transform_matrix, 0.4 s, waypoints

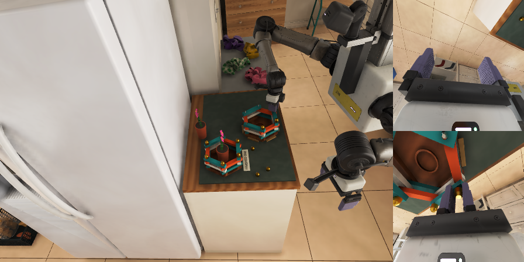R 368 -146 117, 0 1 -100, -66 -75 0, 18. L 429 475 347, 0 0 -100, 0 -100 0, 94. Base. Camera 778 807 1036, 1 -70 -71, -98 15 -15
right matrix: 0.748 -0.664 -0.002 0.368 -0.664 -0.748 0.006 -0.146 -0.005 -0.003 -1.000 0.117; gripper: 0.018
left matrix: 1.000 0.000 0.000 0.429 0.000 -1.000 0.000 0.475 0.000 0.000 -1.000 0.347; gripper: 0.094
base: 0.000 0.000 0.000

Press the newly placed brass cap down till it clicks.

right matrix: 0.747 -0.664 0.000 0.369 -0.664 -0.747 0.005 -0.146 -0.004 -0.004 -1.000 0.114; gripper: 0.030
